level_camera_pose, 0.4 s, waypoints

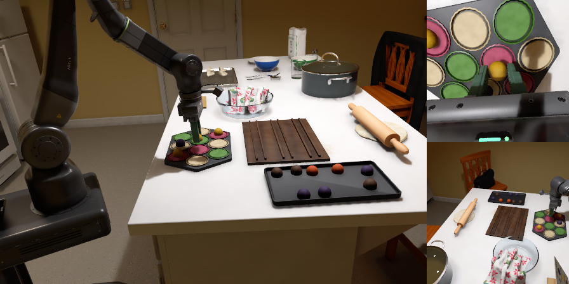R -84 440 997, 5 100 -1, -9 -1 -100, 30. Base. Camera 503, -3 42 91, 100 7 0
R479610499505600499491499400030 B500500500

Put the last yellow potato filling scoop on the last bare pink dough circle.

R479616499505600499491499400030
